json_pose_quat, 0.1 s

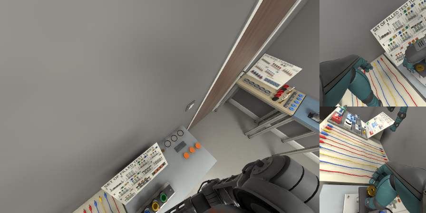R 109 205 108, 3 0 -100, 49 87 1, 38, tips 15 20 124, 24 72 125, 6 73 126, -10 42 59. L 82 367 243, 0 0 -100, -100 2 0, 96, tips 15 12 123, 23 -106 124, 6 -106 125, -10 -40 66. Base. Camera 217 -43 1057, 45 -34 -83, -60 -80 0
{"right": {"position": [0.109, 0.205, 0.108], "rotation": [0.014, 0.256, 0.967, 0.003], "gripper": 0.038, "thumb": [0.015, 0.020, 0.124], "index": [0.024, 0.072, 0.125], "middle": [0.006, 0.073, 0.126], "ring": [-0.010, 0.042, 0.059]}, "left": {"position": [0.082, 0.367, 0.243], "rotation": [0.002, 0.700, -0.714, 0.000], "gripper": 0.096, "thumb": [0.015, 0.012, 0.123], "index": [0.023, -0.106, 0.124], "middle": [0.006, -0.106, 0.125], "ring": [-0.010, -0.040, 0.066]}, "base": [0.000, 0.000, 0.000]}

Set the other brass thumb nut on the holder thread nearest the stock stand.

{"right": {"position": [0.109, 0.205, 0.111], "index": [0.024, 0.073, 0.125], "middle": [0.006, 0.074, 0.126], "ring": [-0.010, 0.041, 0.064]}, "left": {"ring": [-0.009, -0.040, 0.066]}}
